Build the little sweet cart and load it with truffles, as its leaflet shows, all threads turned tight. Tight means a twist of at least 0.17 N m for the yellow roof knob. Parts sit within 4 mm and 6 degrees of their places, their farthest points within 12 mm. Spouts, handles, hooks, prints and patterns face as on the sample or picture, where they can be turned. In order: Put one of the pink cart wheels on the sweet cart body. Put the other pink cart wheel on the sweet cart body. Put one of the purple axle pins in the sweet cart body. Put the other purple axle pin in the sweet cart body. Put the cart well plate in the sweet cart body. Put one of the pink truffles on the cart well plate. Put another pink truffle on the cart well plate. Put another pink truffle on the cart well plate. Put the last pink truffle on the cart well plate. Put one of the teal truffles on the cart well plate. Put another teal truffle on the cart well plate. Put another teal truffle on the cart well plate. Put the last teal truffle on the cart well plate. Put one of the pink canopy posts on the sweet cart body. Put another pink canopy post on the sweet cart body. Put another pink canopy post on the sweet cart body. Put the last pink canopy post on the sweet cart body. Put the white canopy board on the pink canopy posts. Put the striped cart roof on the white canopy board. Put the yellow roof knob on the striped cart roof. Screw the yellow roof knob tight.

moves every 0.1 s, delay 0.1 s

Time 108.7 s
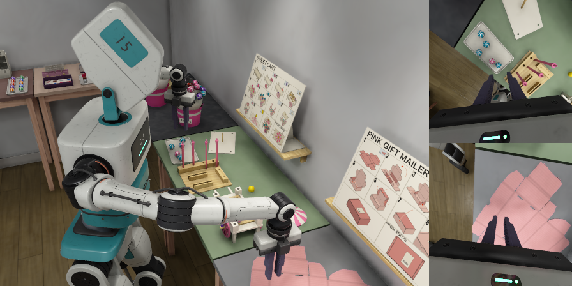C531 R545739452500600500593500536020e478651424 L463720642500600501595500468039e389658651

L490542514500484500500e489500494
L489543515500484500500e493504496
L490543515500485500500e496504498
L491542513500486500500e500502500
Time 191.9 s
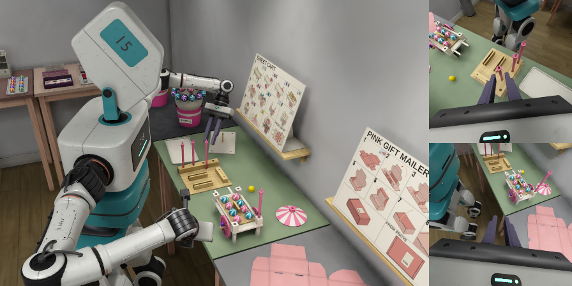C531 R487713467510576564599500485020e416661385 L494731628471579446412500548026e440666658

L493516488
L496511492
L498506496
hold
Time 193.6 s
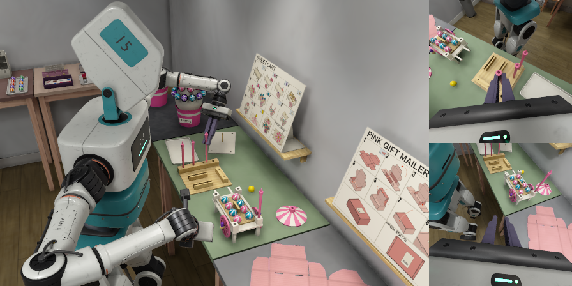C531 R487713467510576564599500485020e416661385 L492726622471579446412500548008e437665659

L510479460
L511488453
L512494450
Re500500501 L512497449e524501493
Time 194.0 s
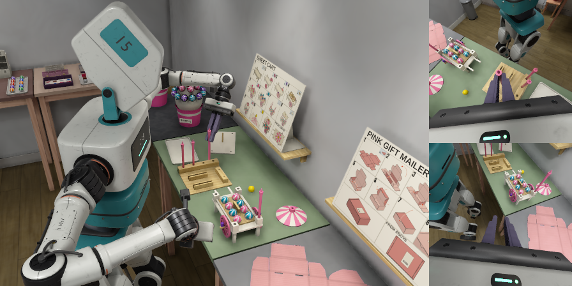C531 R487713467509576564599500485020e416661385 L496715606470579446412500548008e442665658

L512497450
L512497450
L512498450
L513497450
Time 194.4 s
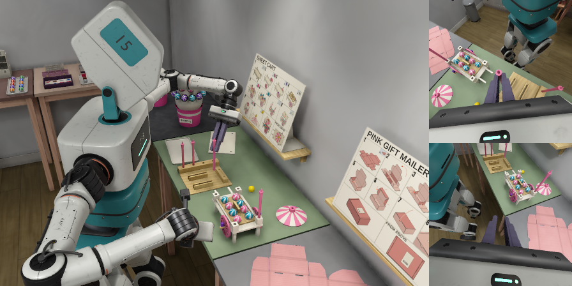C531 R487713467510576564599500485020e416661385 L501714584470579446412500548008e454667654

L513496450e533502482
L512497450e531499481
L512497450
L512497450
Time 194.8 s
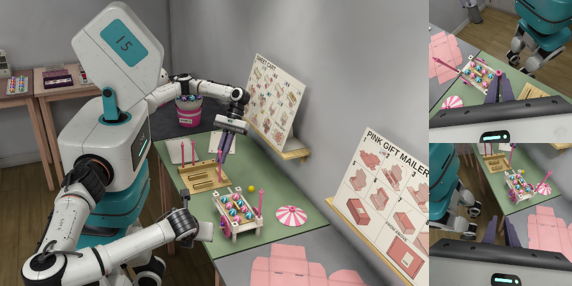C531 R487713467510576564599500485020e416661385 L506712561470579446412500548008e469668646

L512497451
L512496451e530498469
L512496450e529496466
L512497450e528497462
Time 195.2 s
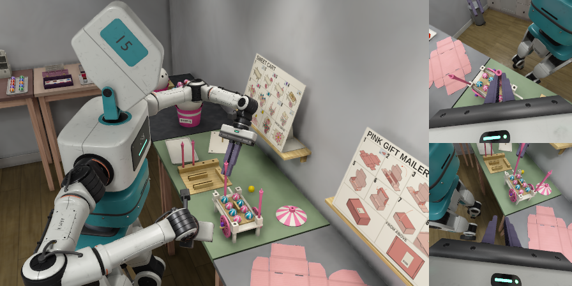C531 R487713467510576564599500485020e416661385 L511711539470579446412500548008e484668632

L513497450e524499462
L512498452e521499461
L510501456e517497464
L507509472e509502478
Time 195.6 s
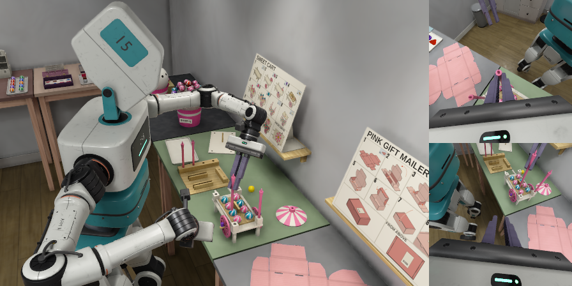C531 R487713467510576564599500485020e416661385 L517710517470579446412500548008e495667614

L503514489
L501510499
L500504501
hold
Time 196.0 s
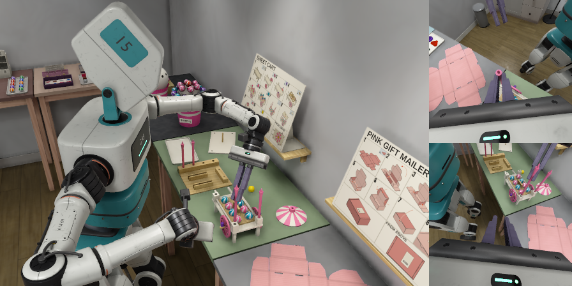C531 R487713467509576564599500485020e416661385 L518714509471579446412500548008e497669608

hold
L500504501
L500507501
L500509501
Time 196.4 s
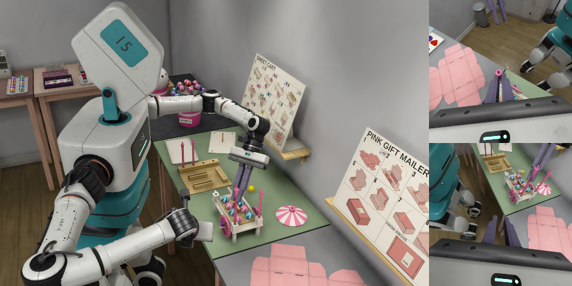C531 R487713467510576564599500485020e416661385 L518715509471579446412500548008e497669608

L500510500
L500511499
L499513499
L499512499
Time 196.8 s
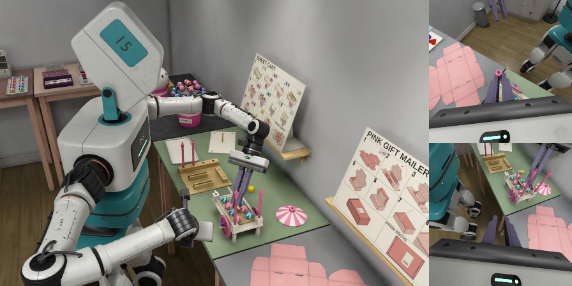C531 R487713467510576564599500485020e416661385 L518719509471578445412500548008e497671609

hold
hold
hold
L499511499
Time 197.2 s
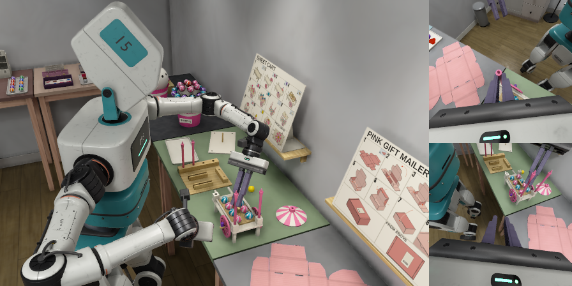C531 R487713467510576564599500485020e416661385 L518720509471579445412500548008e497672609

L499516499
L499519499
L499518498
L499513498
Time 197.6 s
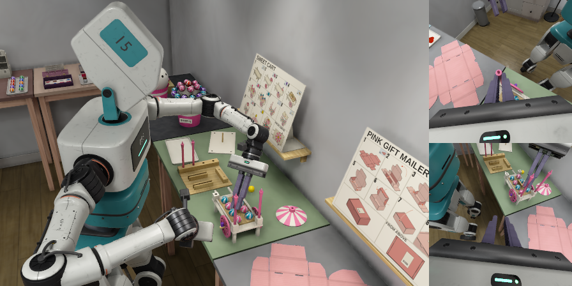C531 R487713467510576564599500485020e416661385 L518723509471579445412500548008e497674608

L499510499
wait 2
L500505500
L500501501500500500514
L500500501
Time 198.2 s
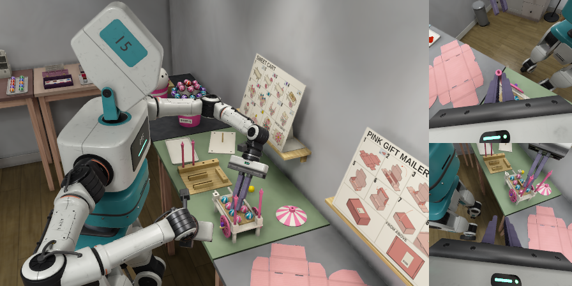C531 R487713467510576564599500485020e416661385 L518724509471578445412500548008e497674608

hold
hold
hold
hold
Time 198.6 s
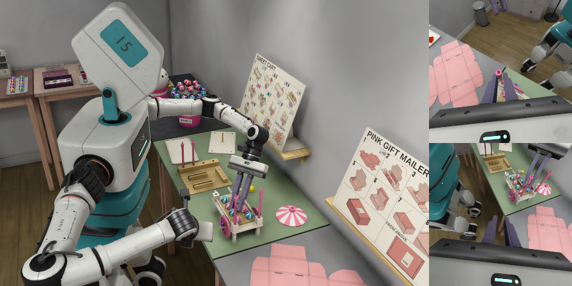C531 R487713467510576564599500485020e416661385 L518724509471578445412501548022e497674609

L501499501
L502495503
L504490506e500491503
L506485511
